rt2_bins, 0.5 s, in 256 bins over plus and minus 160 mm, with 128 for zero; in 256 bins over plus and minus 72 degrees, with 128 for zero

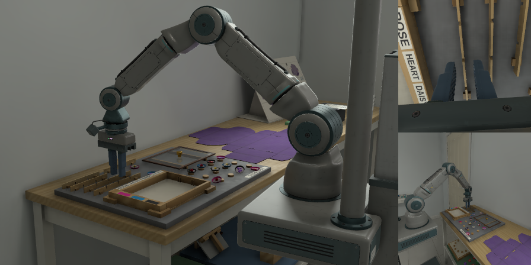R 630 65 864, -1 0 -100, 99 -11 -1, 22. Base. Camera -314 1274 1374, 47 -85 -25, -87 -48 0

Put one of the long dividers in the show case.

0 128 129 110 128 128 128 217 128 128 128
